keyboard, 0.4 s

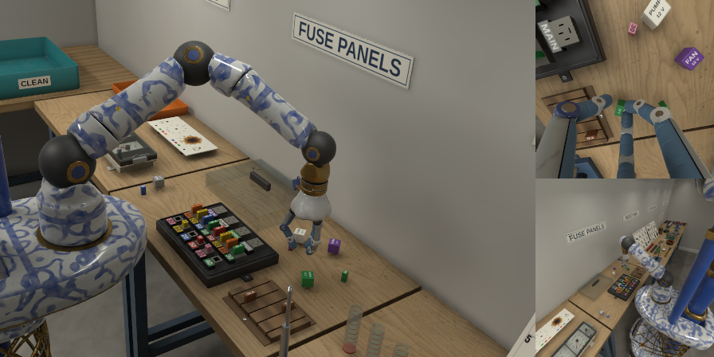R 142 783 1131, -1 100 0, 98 1 -18, 17, tips 0 -29 147, 7 4 147, -9 10 149. Base. Camera 874, 3 48 88, 100 -7 0

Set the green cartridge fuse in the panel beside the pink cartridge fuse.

> d85 f20 s8 e16
